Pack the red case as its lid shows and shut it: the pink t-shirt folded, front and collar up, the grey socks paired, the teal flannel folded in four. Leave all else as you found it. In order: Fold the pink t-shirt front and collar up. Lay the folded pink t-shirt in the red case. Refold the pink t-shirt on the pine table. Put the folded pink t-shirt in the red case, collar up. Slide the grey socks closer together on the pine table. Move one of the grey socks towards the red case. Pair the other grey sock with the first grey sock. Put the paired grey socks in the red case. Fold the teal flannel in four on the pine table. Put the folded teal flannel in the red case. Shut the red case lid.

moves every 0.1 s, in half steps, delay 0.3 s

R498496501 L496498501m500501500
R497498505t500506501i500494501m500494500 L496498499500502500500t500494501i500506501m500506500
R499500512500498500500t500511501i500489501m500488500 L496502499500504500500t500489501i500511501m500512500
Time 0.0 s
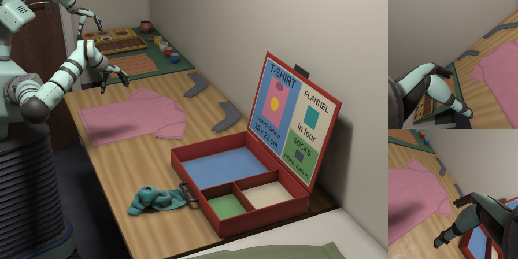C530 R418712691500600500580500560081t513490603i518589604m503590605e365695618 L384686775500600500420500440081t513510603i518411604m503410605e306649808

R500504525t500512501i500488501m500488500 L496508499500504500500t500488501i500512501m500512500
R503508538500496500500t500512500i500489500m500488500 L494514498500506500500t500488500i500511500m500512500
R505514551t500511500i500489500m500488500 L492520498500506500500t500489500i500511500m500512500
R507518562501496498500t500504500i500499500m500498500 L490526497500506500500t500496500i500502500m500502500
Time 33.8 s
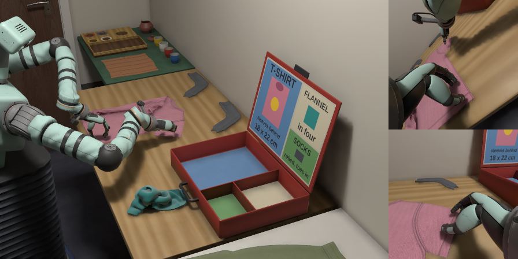C530 R467767706511571570599500484021t512516605i512563605m505537563e422735606 L398767693500600500410500457032t512483604i518439605m504439605e354693748

hold
hold
R500494500
R501494498
hold
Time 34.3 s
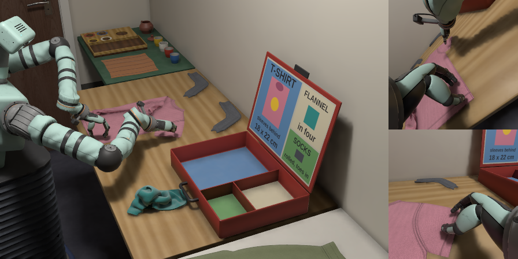C530 R467767706512571570599500483021t512516605i512563605m505537563e421735606 L398767693500600500410500457032t512483604i518439605m504439605e354693748

R498496499
R498496499
hold
L498498499
R498498499 L498500499
R498502499 L498504499
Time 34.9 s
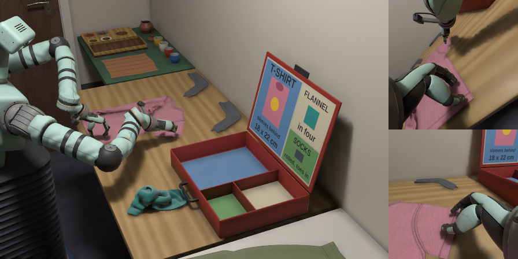C530 R467767705512571570599500483021t512516605i512563605m505537563e421735606 L397767693500600500410500457032t512483604i518439605m504439605e354693748

R498508499 L498508499
R498512499 L499512498
R496512499 L501514498
R496512499 L501512498
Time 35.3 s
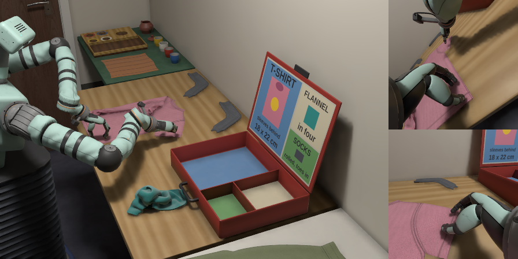C530 R467768705512571570599500483021t512516605i512563605m505537563e421736606 L398768693500600500410500457032t512483604i518439605m504439605e354694747

R498508499 L499508498
R498504499 L498506499
hold
R498500499t500500499
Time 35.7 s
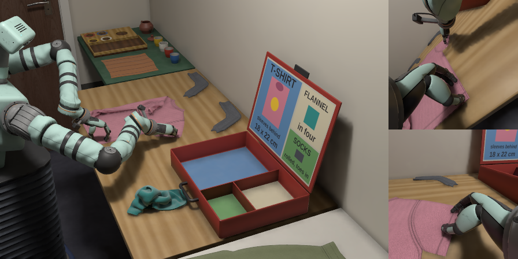C530 R467772705512571570599500483021t513516605i512563605m505537563e421737606 L398772692500600500410500457032t512483604i518439605m504439605e355696746

L498502499
hold
Rt499503500i500497500 Lt501498500i500502500m500502500
R500500500t499504500i500495500 L499502502t501496500i500504500m500504500
R502500501 L501502502i500504500m500504500
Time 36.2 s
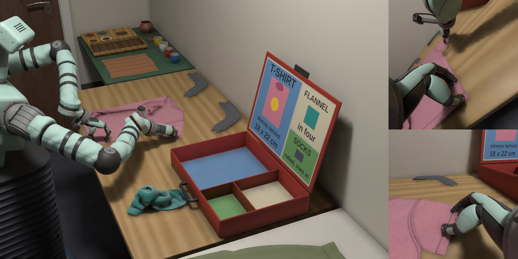C530 R467772705512571570599500483021t513516604i513562605m505537563e421738606 L398772692500600500410500457031t512483604i518439605m504439605e355697746

R504500501t499504500i499495500 L503502503i500504500m500504500
R504498501i499495500 L503502503t500496500i500504500m500504500
R502498501t499504500i500495500 L503502505i500504500m500504500
R502500499t499504500i500494500 L503502505t500496500i500504500m500504500
R504500499t499504500i500494500 L503502503t500496500i500504500m500504500
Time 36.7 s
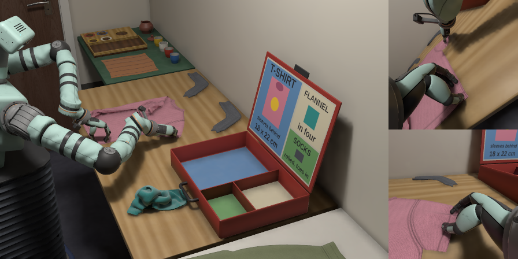C530 R468772705512571570599500483015t514520604i513558605m505537563e421738606 L399772692500600500410500457025t512481604i518443605m504443605e355697746

Rt499504500i500494500 L503502503t500496500i500504500m500504500
R502500501t499505500i500494500 Lt501495500i500505500m500504500
R504500501t499505500i500494500 L501502504t501495500i500505500m500504500
R504500499t499506500i501493500 L503502505t501495500i500505500m500504500
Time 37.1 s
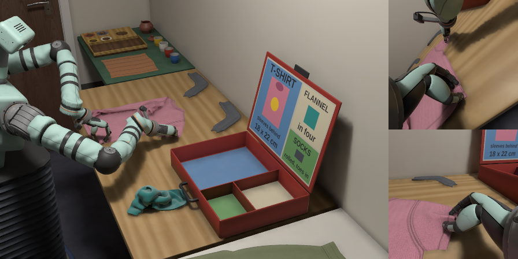C530 R469772704512571570599500483008t513523605i513551606m505537563e421737606 L400772693500600500410500457017t512478604i518448605m504448605e355697747

Rt499506500i501493499 L503502503t500495500i500505500m500504500
R502500501t499507499i501493498 L501502502t500494500i500505500m500504500
Rt499508499 Lt500494500i500506499m500505500
Rt499511497i501493498 Lt500493499i500506498m500505500
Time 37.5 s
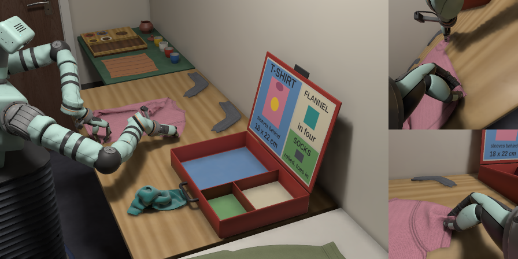C530 R470772704512571570599500483001t514527605i514544606m505537563e421737606 L401772693500600500410500457009t512474605i518454606m504452605e355697747

Rt501525489i504478489m500500498 Lt501498499i500505498m500505500
Rt504537479i508466477m500500497 Lm500506500
Rt504540475i509464472 Lt501488497i499504498m500503498
Rm500500497 Lt503473490i498513494m501506495
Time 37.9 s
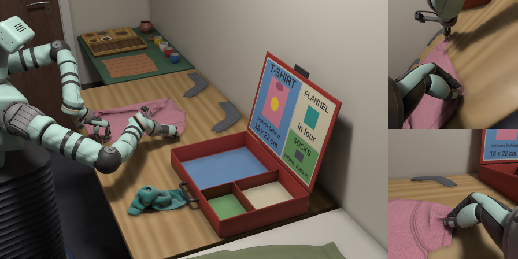C530 R470772704512571570599500484000t515530606i514542605m505537563e421737606 L401771693500600500410500457002t512472605i518458605m504456606e355697747

Lt505461480i497521488m501510493
Ri509464473m500500497 Lt506460476i497524485m501513492
Li497525485
Rm500500497 Lt506460476
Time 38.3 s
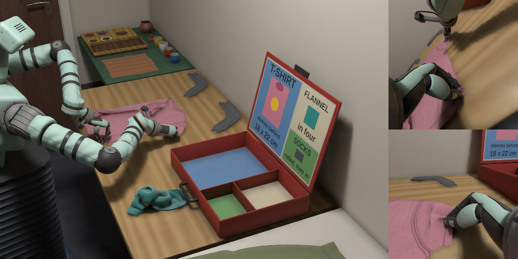C530 R471772704512571570599500484000t514530605i514542605m505537559e421737606 L401772693500600500410500457000t512471605i517459605m504458605e355697747

R498498499
Rm500500498 Lm502513492
Rm500500498
Rm500501498
hold
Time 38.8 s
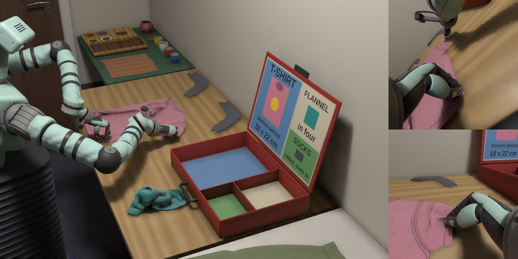C530 R470772704512571570599500483000t514531605i514542605m505537554e421737606 L401772693500600500410500457000t512470605i518459605m503459605e355697747

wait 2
R497492503494498500500 L498500501496500499500
R497484505489494501500 L497498503492500500500
R495476511485490500500 L494492507487502501500
R492466514484490500500e515468521 L492484508486502498500
R491456518481488501500 L492480508486502498500i496526484
